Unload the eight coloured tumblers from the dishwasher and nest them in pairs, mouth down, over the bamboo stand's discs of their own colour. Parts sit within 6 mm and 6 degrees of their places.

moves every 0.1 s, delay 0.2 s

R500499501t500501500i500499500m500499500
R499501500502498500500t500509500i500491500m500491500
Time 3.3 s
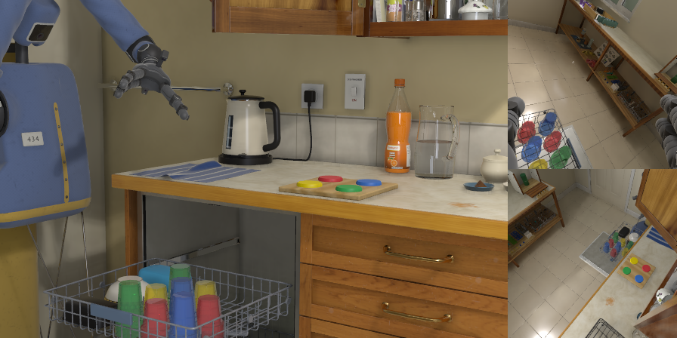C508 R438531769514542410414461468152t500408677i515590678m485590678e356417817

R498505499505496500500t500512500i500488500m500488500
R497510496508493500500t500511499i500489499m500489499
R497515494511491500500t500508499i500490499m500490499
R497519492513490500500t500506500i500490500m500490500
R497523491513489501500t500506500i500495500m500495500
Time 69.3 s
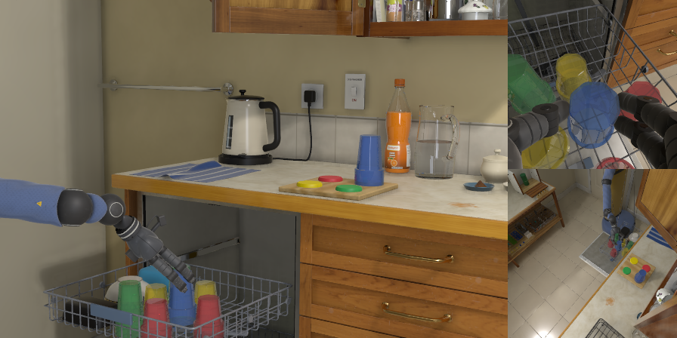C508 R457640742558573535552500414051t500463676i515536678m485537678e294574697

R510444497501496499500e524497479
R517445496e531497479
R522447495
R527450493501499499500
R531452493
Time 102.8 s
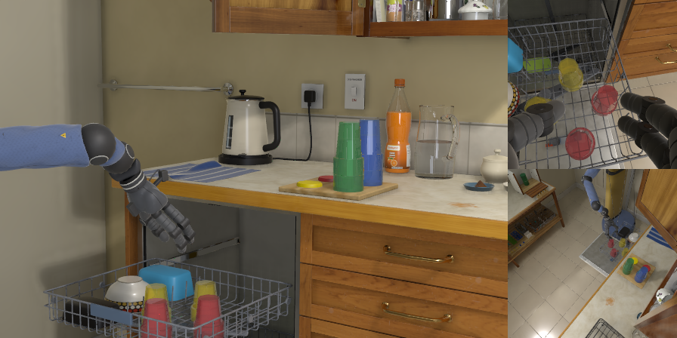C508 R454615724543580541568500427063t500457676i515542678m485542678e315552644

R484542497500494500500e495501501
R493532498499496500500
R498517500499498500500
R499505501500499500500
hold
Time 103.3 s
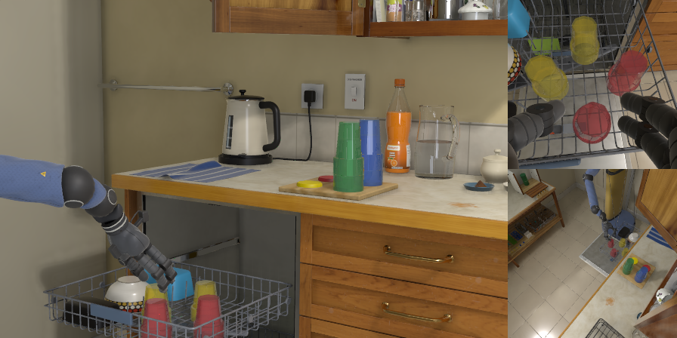C508 R444639722540581544574500433063t500457676i515542678m485542678e307553646

hold
hold
hold
R501499500
hold
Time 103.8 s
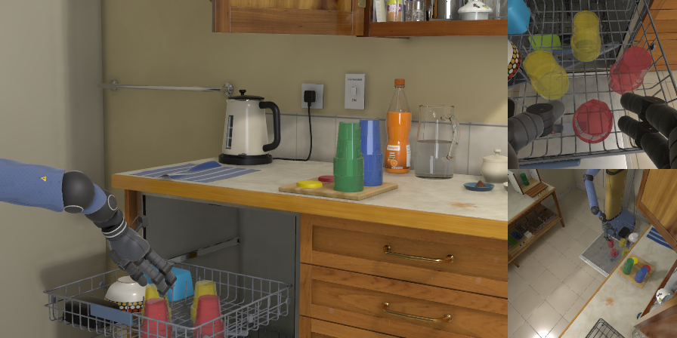C508 R443640722539581544575500434063t500457676i515542678m485542678e307553646

hold
hold
R499508499
R498518498
R498524499
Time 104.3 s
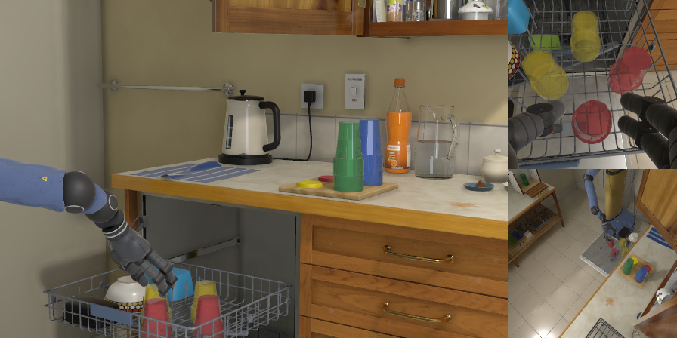C508 R444640722539581544575500434063t500457676i515542678m485542678e307553646

R499524500t500504500i500496500m500495499
R499522501t500511500i500488500m500488499
R499517500t500503500i500498500m500497500
R499509500t500506499i500495499m500495499
R499503500t500509498i500495499m500493499
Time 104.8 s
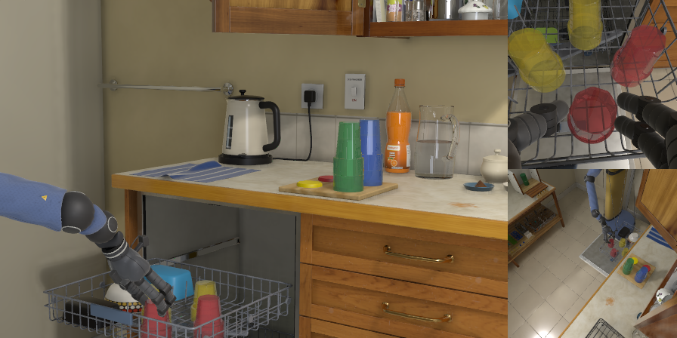C508 R444652721539581544575500434055t500461676i515538678m485538678e308556650

Ri500493499
Rt500510498i500493499m500492499
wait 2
R499486501
R499472501
R500457501500499500500
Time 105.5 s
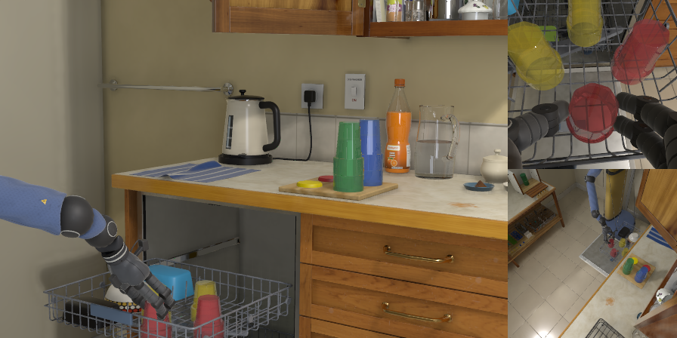C508 R444654721539581544575500434051t500463676i515536678m485536678e308556651

R501448501
R506444504500498500500
R512445506
R517447509e531488484
R522449510e537488486
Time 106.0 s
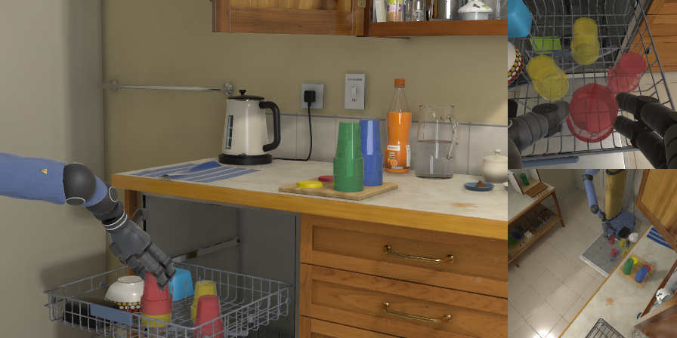C508 R444633721539581544576499435051t500463676i515536678m485536678e308552644

R525451512
R527452514501499500500
R529453515
R531455515500499501500
R532456516
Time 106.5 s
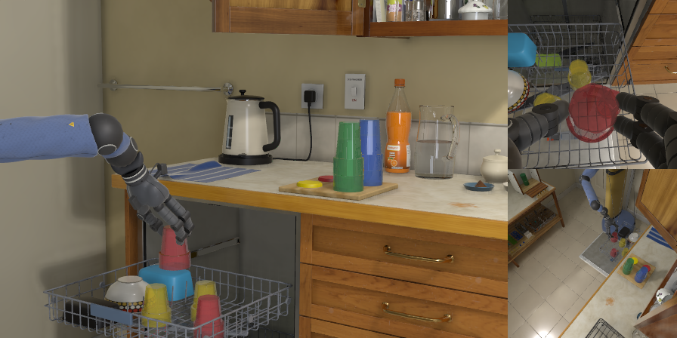C508 R456607727538581545576500435051t500463676i515536678m485536678e326547638

R533457517500499500500
R533459519
R534460519500499500500
R535461519500499500500
R536462520
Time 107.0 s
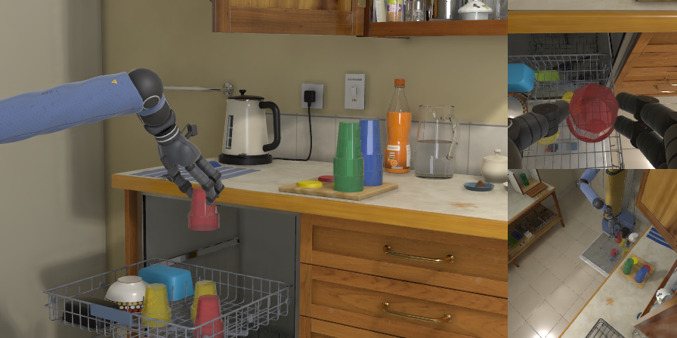C508 R474584735537581545577500436051t500463676i515536678m485536678e353540638

R537464522500499500500
R538466522
R539469523
R540471524
R541475526500499499500
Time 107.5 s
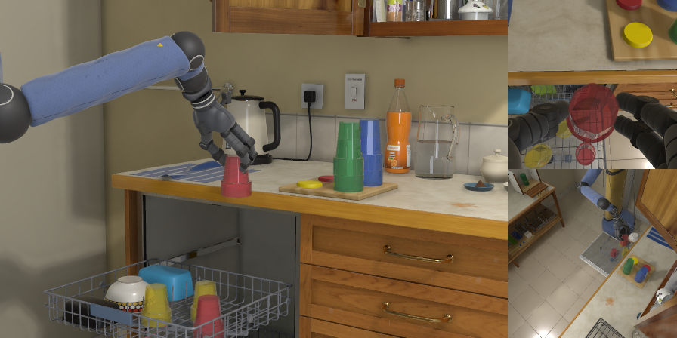C508 R494566747536581546578500438051t500463676i515536678m485536678e381529644

R541478527
R539483527e539478523
R538488526e535481524
R537493526
R536497527
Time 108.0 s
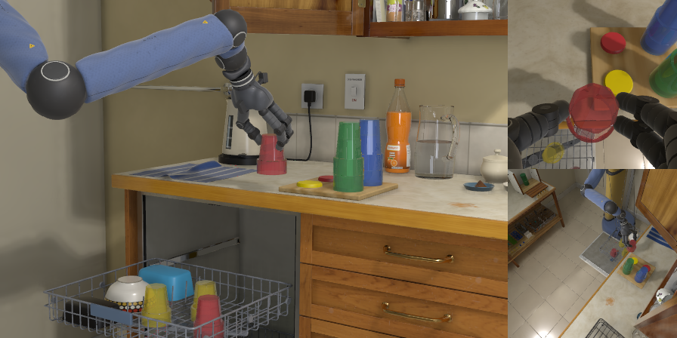C508 R516555761536581546579500438051t500463676i515536678m485536678e405518657

R537500529501499499500
R537503531
R537506534
R537508535
R533507533
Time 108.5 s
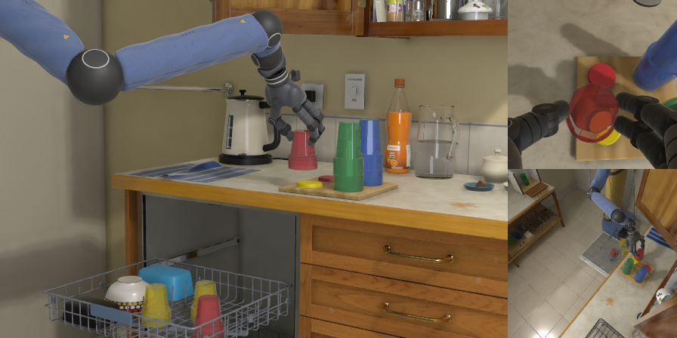C508 R537554776535581547580501440051t500463676i515536678m485536678e420512675

R525504529
R516501520
R506500510
hold
hold
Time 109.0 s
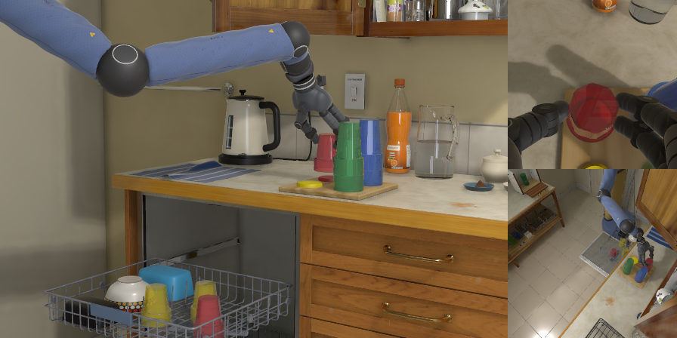C508 R554557792535581547580501440051t500463676i515536678m485536678e430509696

hold
hold
hold
R498498501
R497498500
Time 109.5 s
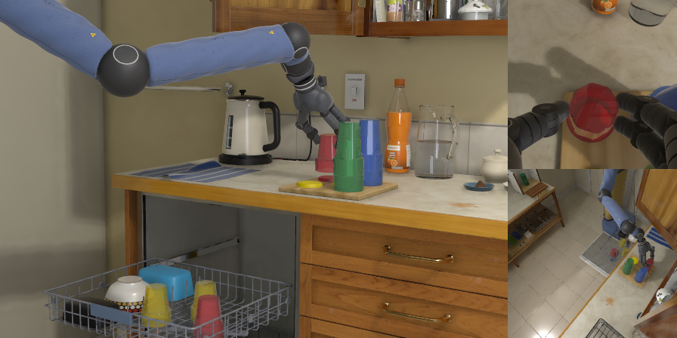C508 R554558792536581547580500439051t500463676i515536678m485536678e430509697

hold
hold
hold
R500504500499500500500
R501510500
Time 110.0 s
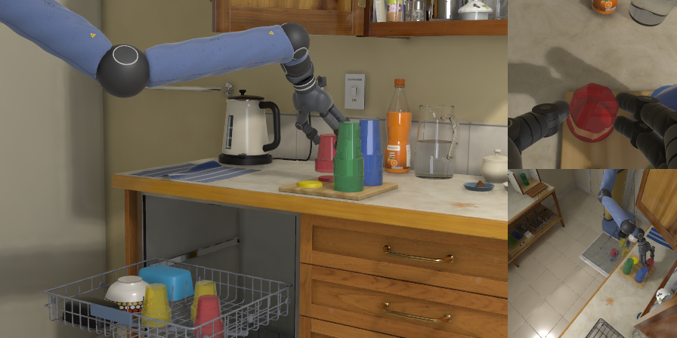C508 R554558792536581547580500439051t500463676i515536678m485536678e430510697

R501512500499500500500
R499509500
R498507500
R497505499
hold
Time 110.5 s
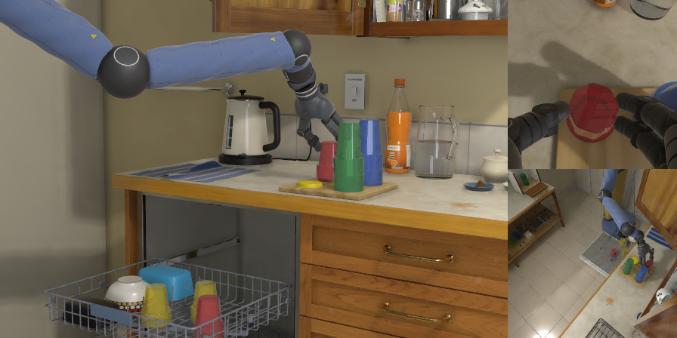C508 R555563792536581546580499440051t500463676i515536678m485536678e430510698

R498501500
hold
hold
R498500500t500507499i500495500m500493499
Rt500502500i500498500m500498500
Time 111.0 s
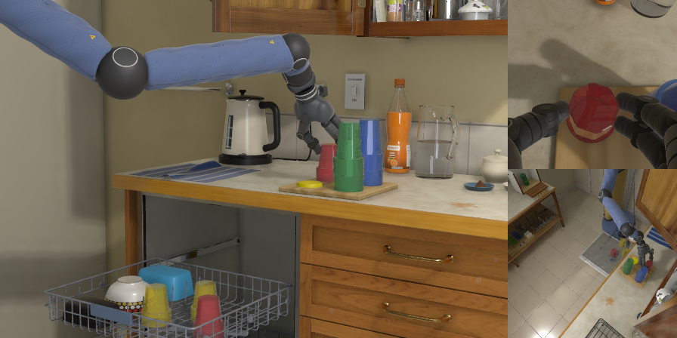C508 R555564792536581546580499439050t500463676i515536678m485536678e429511698

R498499500t500499500i500501500m500501500
Rt500498500i500502500m500502500
R497498500t500497500i500503500m500503500
R497496500t500496500i500504500m500504500
R498492500t500492500i500508500m500508500
R497488499
R492478492i500505500
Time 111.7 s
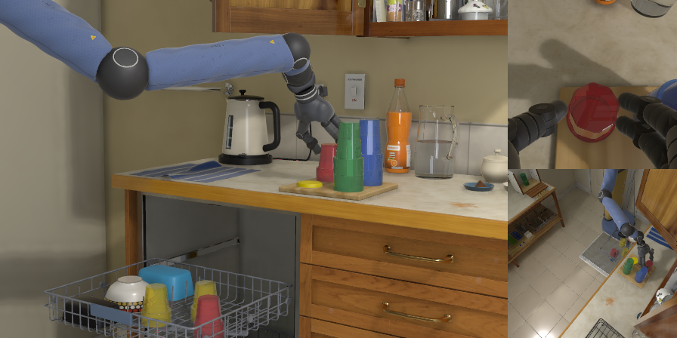C508 R555564792536581546580499439059t500458676i515540678m485540678e429511698

R485472484
R475475474501498500500e493493465
R467484467501497500500i500501500e487495454
R465495466501497500500e481503457
R466505470502498500500e474520472
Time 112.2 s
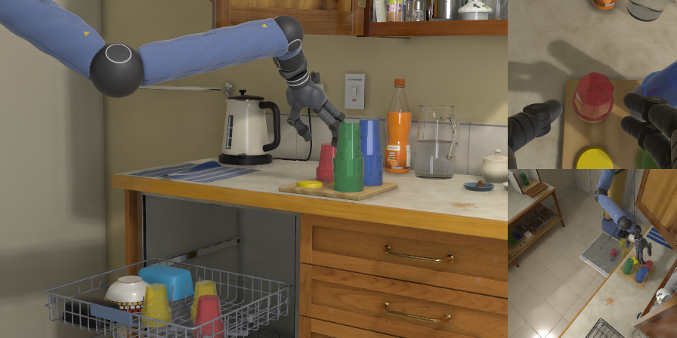C508 R548554784536581547580499440071t500453676i515546678m485546678e428509688

R467512473502498500500e468534486
R467518473502499500500e465537487
R466522473501500499500e463530479
R464526473501502499500
R463529474501503499500
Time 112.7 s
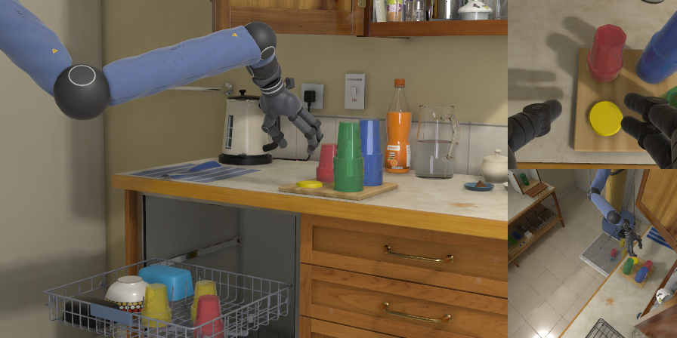C508 R531560768536579550582500442071t500453676i515546678m485546678e412521672

R463533475502503499500
R464536476502504499500
R464538477501505499500
R465538479501506499500
R465539479501506499500
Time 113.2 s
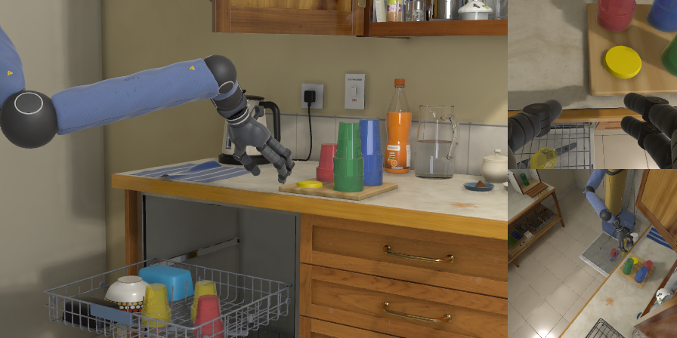C508 R512577754540577550578500437071t500453676i515546678m485546678e388534658

R466539479501507499500
R466540480501507499500
R467541481501507498500
R468541481501508498500
R468543481501508499500
